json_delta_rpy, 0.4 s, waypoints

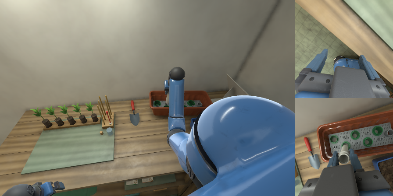R 510 -574 238, 34 -27 -90, -62 -78 0, 34. L 466 219 77, 26 0 -97, 0 -100 0, 94. Base. Camera 95 -52 793, 57 -46 -68, -62 -78 0

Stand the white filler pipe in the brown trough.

{"right": {"position": {"x": -52.7, "y": -87.1, "z": -16.3}, "rotation": {"roll": 3.9, "pitch": 4.6, "yaw": -10.5}, "grip": 0.25}, "left": {"position": {"x": 0.1, "y": 0.0, "z": -0.1}}, "base": {"forward": 0.0, "left": -0.1, "turn_left": 0.0}}
